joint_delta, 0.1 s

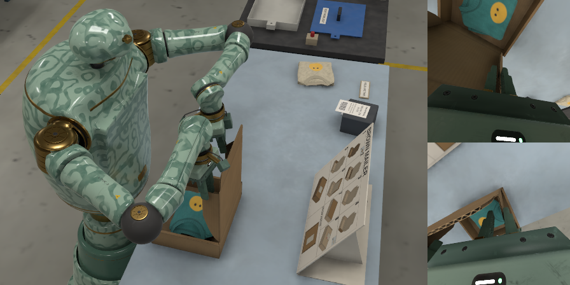R joints 89 30 -80 122 -144 126 56, 395 -92 247, 14 -3 -99, -19 -98 0, 21. L joints 101 30 -93 127 119 -113 151, 379 97 246, 19 6 -98, -31 95 0, 11. Torso joints 359. Base. Camera 767 -1092 1366, -25 71 -66, 95 32 -1

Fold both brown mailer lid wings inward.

R499500501500500499499499 L501504501502501501498497 B500500500
